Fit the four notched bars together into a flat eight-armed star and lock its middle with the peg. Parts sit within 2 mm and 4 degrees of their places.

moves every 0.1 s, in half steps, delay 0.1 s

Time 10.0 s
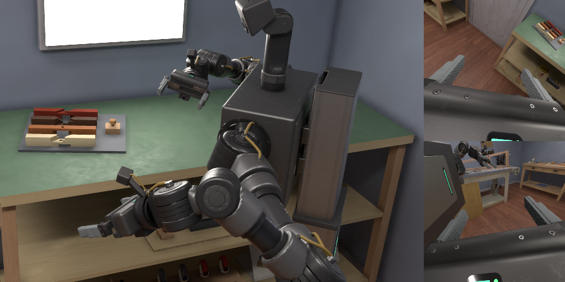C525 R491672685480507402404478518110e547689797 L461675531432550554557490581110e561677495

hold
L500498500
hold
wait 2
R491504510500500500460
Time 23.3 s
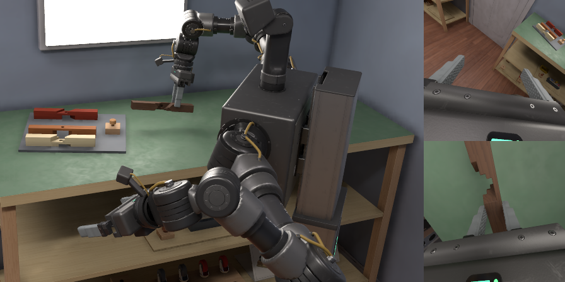C525 R486722792487596475476521595031e556649800 L461675531432550554557490581110e560677495

R508498477470530505500
R509502480470530505500
R507506481471530507500
R506510483471530507500
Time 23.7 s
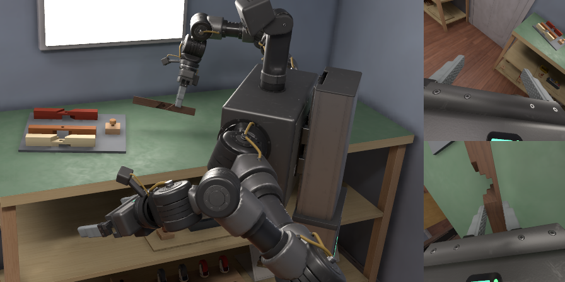C525 R488721788477589460495540592031e565654801 L461675531432550554557490581110e560677494

R503512486471530507500
R503514488470530505500
R500514492470530505500
R498514493472530505500
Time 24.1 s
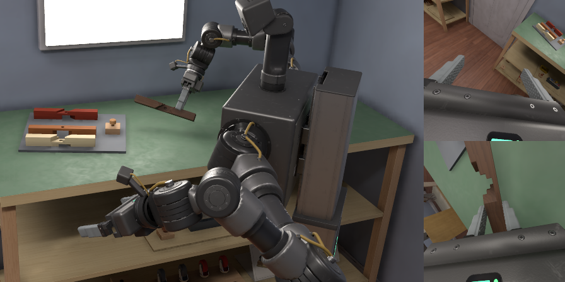C525 R488724785465579449511557581031e574660801 L461675531432550554557490581110e560677494

R498516493472530505500
R499516496472530505500
R499516498471530507500
R496516499471532507500
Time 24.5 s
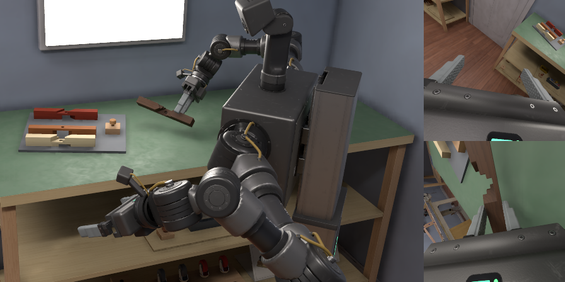C525 R488728784450565443526574562031e582665800 L461675531432550554557490581110e560677494

R497516497472530505500
R496516499472530505500
R498514500476526504500
R500514502481520503500
